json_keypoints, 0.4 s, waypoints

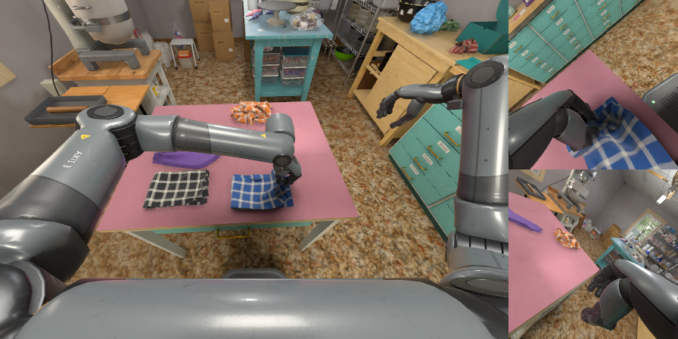R 561 -422 356, 11 5 -99, 90 42 11, 30, tips 17 23 124, 26 70 125, 6 70 125, -15 70 121. L 437 -90 180, -3 38 -92, -4 92 38, 0, tips 16 -46 120, 24 -57 125, 6 -56 123, -13 -51 121. Base. Head 0 54. Camera 123 0 695, 58 0 -81, 0 -100 0
{"right": {"points": [548.7, -427.7, 475.7, 538.8, -432.7, 353.6, 584.0, -411.8, 359.4], "thumb": [16.7, 23.3, 123.8], "index": [25.6, 70.1, 124.8], "middle": [5.6, 69.7, 124.8], "ring": [-14.6, 70.1, 121.0]}, "left": {"points": [440.9, -135.1, 291.4, 436.9, -80.3, 184.2, 437.7, -98.8, 176.6], "thumb": [16.4, -45.6, 120.2], "index": [24.3, -56.5, 124.7], "middle": [5.6, -56.2, 123.4], "ring": [-12.9, -50.9, 121.0]}, "base": [0.0, 0.0, 0.000], "head": [-0.001, 0.949]}

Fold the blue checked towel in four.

{"right": {"points": [548.7, -427.8, 475.4, 538.8, -432.6, 353.3, 583.9, -411.7, 359.1], "thumb": [16.8, 23.2, 123.8], "index": [25.4, 70.2, 124.8], "middle": [5.6, 69.3, 124.7], "ring": [-14.5, 69.6, 121.0]}, "left": {"points": [441.7, -163.8, 263.6, 438.3, -105.0, 158.6, 439.2, -123.1, 150.3], "thumb": [21.5, -69.2, 107.3], "index": [22.5, -37.7, 116.2], "middle": [5.6, -48.6, 120.2], "ring": [-13.0, -50.9, 121.0]}, "head": [-0.001, 0.947]}
